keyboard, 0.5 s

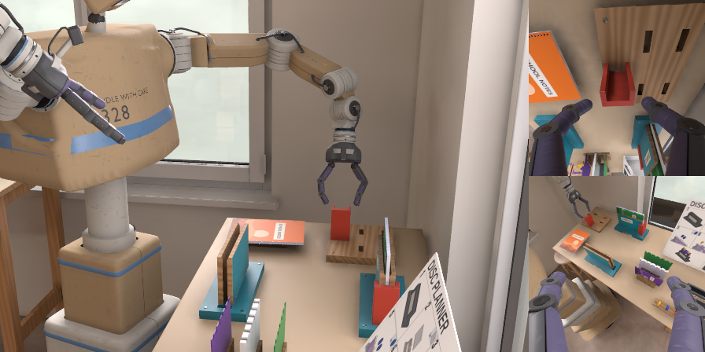R -256 235 1013, 62 67 41, 41 17 -90, 126, tips 0 -74 146, 0 74 147. L 200 574 1553, -5 94 -34, 99 0 -15, 63, tips 0 40 146, 0 -40 147. Base. Camera 1500, 0 31 95, 100 0 0

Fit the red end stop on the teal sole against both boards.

L> a1 f28 s9 x19 thumb 0 -8 0 index 0 7 0
